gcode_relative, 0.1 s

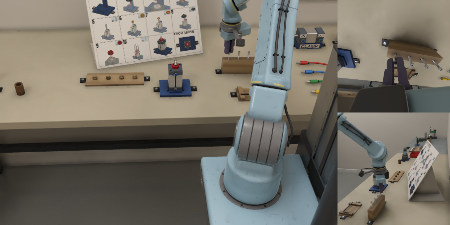R 41 -553 96, -1 -1 -100, -91 -42 1, 7. Camera 323 706 901, -4 -75 -66, -100 5 1

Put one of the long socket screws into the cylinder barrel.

G91 G1 X0.0 Y0.0 Z10.0 A0.0 B0.0 C0.0 S0.1
